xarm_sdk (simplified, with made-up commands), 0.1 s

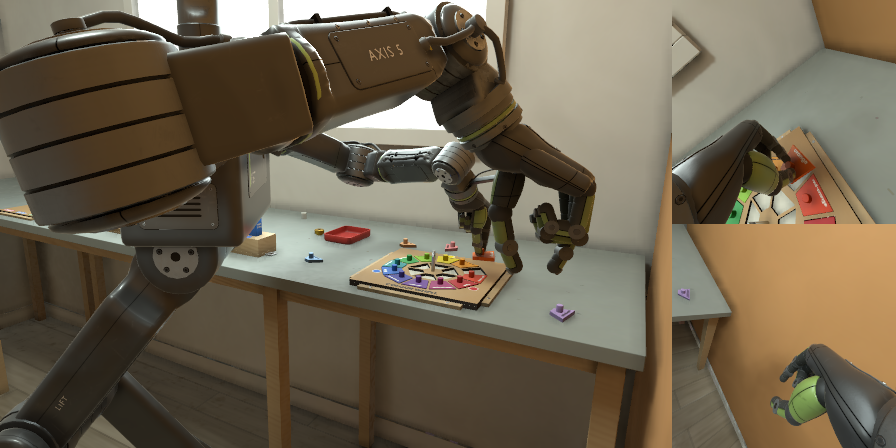R 427 -310 221, 1 0 -100, 100 0 1, 13, tips 15 27 124, 15 67 125, 7 44 74, -10 40 66, -22 39 60. L 529 254 72, 8 -1 -100, -54 -84 -4, 1, tips 15 -34 124, 16 -56 125, 7 -45 64, -10 -43 56, -22 -42 51. Base. Camera 239 -786 372, -2 97 -23, 100 2 0
right.set_servo_cartesian([426.6, -309.6, 221.5, 179.5, 0.1, 90.2])
right.set_gripper_position(116)
right.move_thumb(15.0, 27.1, 124.0)
right.move_index(15.4, 66.7, 125.5)
right.move_middle(6.7, 43.9, 74.2)
right.move_ring(-9.8, 40.4, 65.7)
right.move_little(-21.7, 38.5, 59.6)
left.set_servo_cartesian([529.5, 253.9, 71.9, -177.9, -4.4, -32.7])
left.set_gripper_position(11)
left.move_thumb(15.0, -34.2, 124.4)
left.move_index(16.0, -56.2, 125.4)
left.move_middle(6.6, -44.7, 63.6)
left.move_ring(-10.2, -42.7, 55.8)
left.move_little(-22.1, -41.9, 50.9)
base.move(0.0, 0.0, 0.0)

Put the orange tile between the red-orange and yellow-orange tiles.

right.set_servo_cartesian([426.3, -309.3, 221.6, 179.5, 0.1, 90.2])
right.set_gripper_position(114)
right.move_thumb(15.2, 27.0, 124.1)
right.move_index(15.2, 66.3, 125.1)
right.move_middle(6.6, 44.0, 74.3)
right.move_ring(-9.8, 40.4, 65.5)
right.move_little(-21.3, 38.4, 59.1)
left.set_servo_cartesian([520.2, 262.3, 64.3, -177.9, -4.3, -23.1])
left.set_gripper_position(0)
left.move_thumb(16.0, -42.3, 121.5)
left.move_index(17.0, -48.0, 123.0)
left.move_middle(6.6, -44.7, 63.0)
left.move_ring(-10.1, -42.7, 55.9)
left.move_little(-21.6, -41.8, 51.5)
